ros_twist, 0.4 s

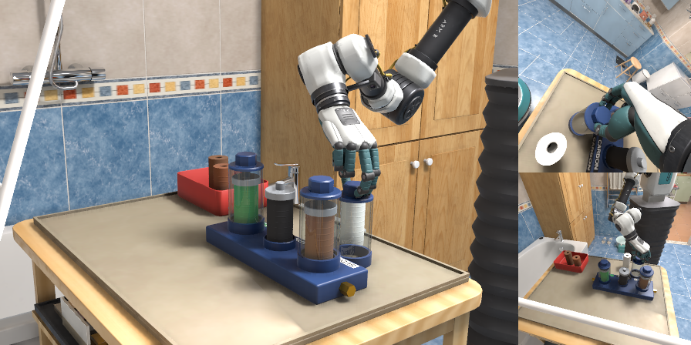R 465 -281 952, 0 0 -100, 56 83 0, 34, tips 15 21 124, 24 69 125, 6 69 125, -10 40 66, -22 39 59. Base. Camera 1429 112 1244, -83 -50 -25, -52 85 0

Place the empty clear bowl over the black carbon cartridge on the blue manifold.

twist: {linear: {x: 0.002, y: -0.001, z: 0.079}, angular: {x: 0.00, y: 0.00, z: 0.00}}
gripper: {position: 0.015}
thumb: {thumb_x: 0.007, thumb_y: 0.065, thumb_z: -0.029}
index: {index_x: -0.004, index_y: -0.035, index_z: -0.013}
middle: {middle_x: -0.002, middle_y: -0.037, middle_z: -0.016}
ring: {ring_x: 0.000, ring_y: 0.000, ring_z: -0.010}
little: {little_x: 0.001, little_y: 0.000, little_z: -0.006}
cmd_vel: {linear: {x: 0.000, y: 0.000}, angular: {z: 0.000}}
